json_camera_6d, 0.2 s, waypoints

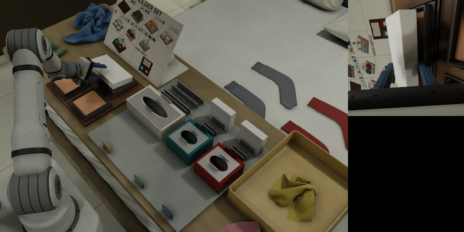R -318 -189 1566, 61 -4 79, -43 82 37, 51. Camera 1145, 0 -65 -76
{"arm": {"position": [-0.318, -0.189, 1.566], "rotation": [0.668, 0.568, -0.480, -0.430, 0.822, 0.374], "gripper": 0.051}}

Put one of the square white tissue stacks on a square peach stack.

{"arm": {"position": [-0.337, -0.188, 1.542], "rotation": [0.668, 0.569, -0.479, -0.429, 0.821, 0.377], "gripper": 0.051}}
